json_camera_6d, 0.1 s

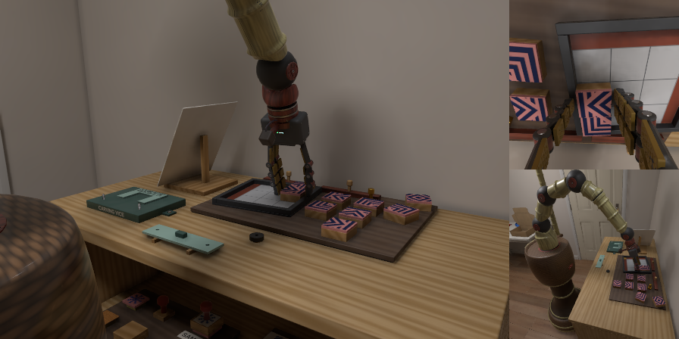R 90 36 965, 17 85 50, -88 -10 47, 60. Base. Camera 319, -1 -97 -24
{"arm": {"position": [0.090, 0.036, 0.965], "rotation": [-0.446, 0.519, -0.729, -0.879, -0.102, 0.466], "gripper": 0.060}, "base": [0.000, 0.000, 0.000]}

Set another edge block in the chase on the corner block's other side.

{"arm": {"position": [0.090, 0.031, 0.963], "rotation": [-0.446, 0.519, -0.729, -0.879, -0.102, 0.465], "gripper": 0.060}, "base": [0.000, 0.000, 0.000]}
